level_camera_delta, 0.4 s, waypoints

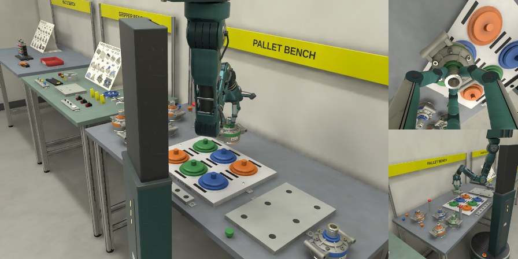R 169 595 1421, 0 100 -1, -70 0 -71, 24, tips 0 -20 152, 18 11 152, -17 10 152. Base. Camera 764, 1 41 91, 100 -2 0

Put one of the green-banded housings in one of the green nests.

R411506562500476501485t500529484i465480474m534481474 B500500500
